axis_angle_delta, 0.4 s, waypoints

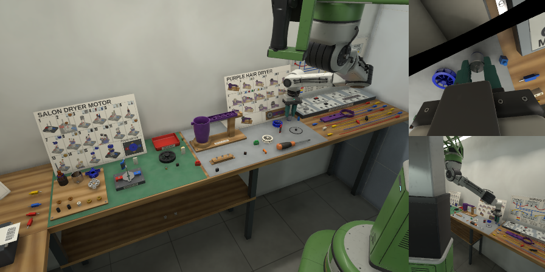R 490 -476 41, 0 0 -100, -81 -59 0, 26. Base. Camera 263 938 793, 41 -73 -55, -88 -48 -3

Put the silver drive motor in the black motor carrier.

position: 2.0 2.7 6.5; rotation: 0.56 0.81 -0.19 0.3; gripper: 0.0
base: 0.0 0.0 0.0
